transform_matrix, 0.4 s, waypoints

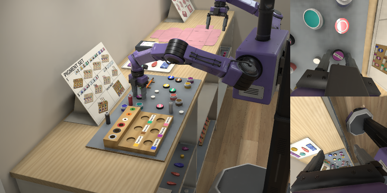R 401 -393 236, 2 39 -92, -100 6 0, 94. L 615 195 23, 0 0 -100, 99 -15 0, 49. Base. Camera -207 1497 885, 45 -75 -49, -87 -49 -6
right matrix: -0.055 -0.998 0.024 0.401 -0.920 0.060 0.387 -0.393 -0.388 -0.001 -0.922 0.236; gripper: 0.094
left matrix: 0.155 0.988 -0.001 0.615 0.988 -0.155 0.003 0.195 0.003 -0.001 -1.000 0.023; gripper: 0.049
base: 0.000 0.000 0.000

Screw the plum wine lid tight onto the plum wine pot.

left matrix: 0.155 0.988 -0.001 0.614 0.988 -0.155 0.003 0.194 0.002 -0.001 -1.000 0.023; gripper: 0.010
base: 0.000 0.000 0.001
